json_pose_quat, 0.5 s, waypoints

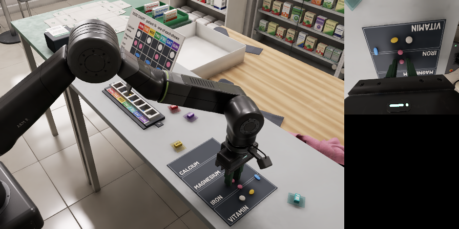R 603 -427 18, 0 0 -100, -99 10 0, 24. Base. Camera 80 -722 729, 54 55 -64, 71 -70 -1
{"arm": {"position": [0.603, -0.427, 0.018], "rotation": [0.000, 0.670, -0.742, -0.003], "gripper": 0.024}, "base": [0.000, 0.000, 0.000]}

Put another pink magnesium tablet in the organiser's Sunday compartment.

{"arm": {"position": [0.602, -0.427, 0.017], "rotation": [0.000, 0.670, -0.742, -0.001], "gripper": 0.010}}
